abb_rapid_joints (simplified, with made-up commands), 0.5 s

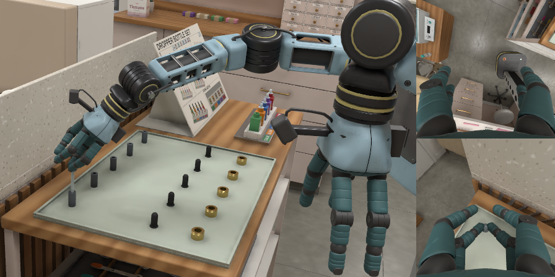R joints 92 15 -109 51 -100 41 -54, 746 -111 978, 63 12 -76, 18 -98 0, 23, tips 19 -20 131, 19 20 131, -19 10 132, -19 -10 132. L joints 163 85 -133 112 -74 115 -62, 357 405 1162, 0 0 -100, 0 -100 0, 112, tips 19 66 131, 19 -66 131, -19 -66 131, -19 66 131. Torso joints 723. Base. Camera 564 903 1459, -10 -92 -38, -99 6 10
T_ROB_R: MoveAbsJ [91.6,15.1,-108.6,50.9,-100.0,41.5,-53.9], v10, fine, tool0;
T_ROB_R: g_MoveTo 23.5;
T_ROB_R: Set_thumb [18.6,-20.1,130.7];
T_ROB_R: Set_index [18.6,19.6,131.2];
T_ROB_R: Set_middle [-18.6,9.6,132.1];
T_ROB_R: Set_ring [-18.6,-9.6,131.7];
T_ROB_L: MoveAbsJ [162.6,85.2,-133.2,111.8,-73.7,115.1,-61.9], v10, fine, tool0;
T_ROB_L: g_MoveTo 111.7;
T_ROB_L: Set_thumb [18.6,66.1,131.0];
T_ROB_L: Set_index [18.6,-66.1,131.0];
T_ROB_L: Set_middle [-18.6,-66.1,131.0];
T_ROB_L: Set_ring [-18.6,66.1,131.0];
Set_torso [723.5];
Set_base [0.0,0.0,0.0];

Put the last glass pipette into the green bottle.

T_ROB_R: MoveAbsJ [99.5,27.6,-110.6,70.6,-104.4,45.5,-44.8], v200, fine, tool0;
T_ROB_R: g_MoveTo 23.4;
T_ROB_R: Set_thumb [18.6,-20.0,130.8];
T_ROB_R: Set_index [18.6,19.5,131.3];
T_ROB_R: Set_middle [-18.6,0.4,128.6];
T_ROB_R: Set_ring [-18.6,0.4,127.7];
T_ROB_L: MoveAbsJ [162.7,85.2,-133.2,112.0,-73.6,115.1,-61.7], v10, fine, tool0;
Set_base [0.1,0.1,0.0];
